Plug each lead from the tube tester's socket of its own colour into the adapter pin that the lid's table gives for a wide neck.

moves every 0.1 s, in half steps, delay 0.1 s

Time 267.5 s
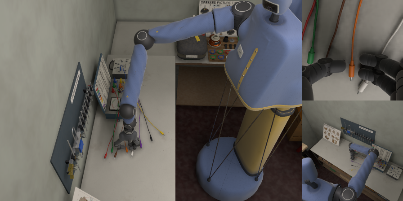C551 R456926497485599496596516522022t500477658i515521660m485522660e488790596

R502504499
R502504499
R502498499
hold
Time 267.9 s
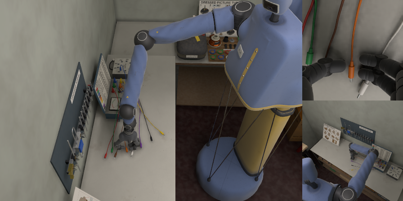C551 R456927497485599496596515522022t500477658i515521659m485521660e488791595

R502498499i500501501
hold
hold
hold
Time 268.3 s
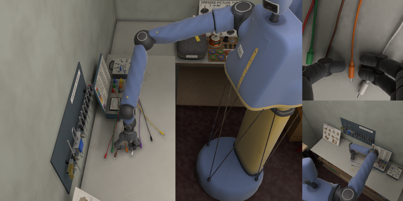C551 R456927497485599496596515522022t500477658i515521660m485521660e488791595

hold
R502500499t500504500i500496500m500496500
Rt500505500i500495500m500495500
hold
Rt500504500i500495500m500495500
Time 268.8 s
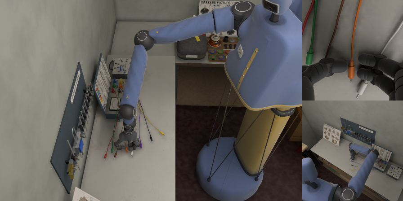C551 R456927497485599496596515522015t500481658i515518660m485518660e488791595

Ri500495500m500495500
Rt500503500i500495500m500495500
Rt500503500i500495500m500495500
Rt500504500i500495500m500495500
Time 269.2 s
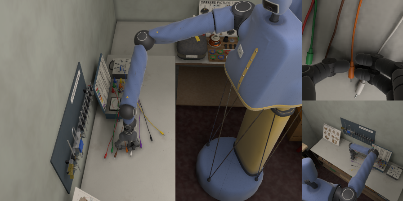C551 R456927497485599496596515522007t500484659i515513660m485513660e488791595

Rt500501500i500495500m500495500
Rt500499500i500495500m500501500
Ri500495500
Ri500495500
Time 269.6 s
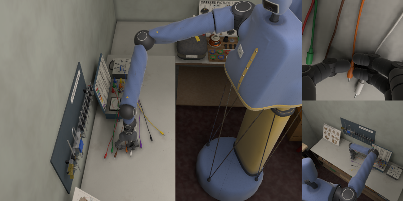C551 R456927497485599496596515522003t500484659i515509660m485511660e488791595

Ri500495500m500501500
Rt500504498i500498498m500497499
Rt500505498
Ri500499498m500496499
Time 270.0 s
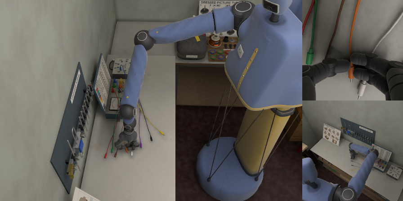C551 R456927497485599496596515521001t500484659i515505660m485512660e488791595

Rt500505498
R503492500i500498499
R503486500t500506497i500497499m500496499
R502480499m500495498
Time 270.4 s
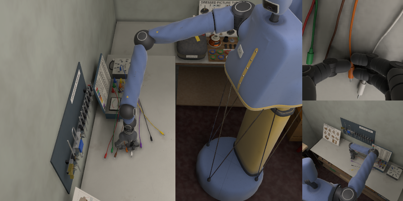C551 R456927497485599496596516522001t500485659i515506660m485511660e488791596

R503476498t500507496i500496498m500494497
R503472498
R504472499
R503480500t500508495i500495497m500493497
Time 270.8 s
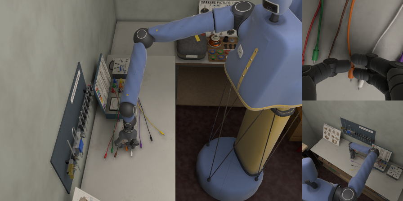C551 R456922497485599496596516521000t500486659i515505660m485511660e488788597

hold
Rt500509495i500494497m500492497
hold
Rt500510494i500494497m500491496
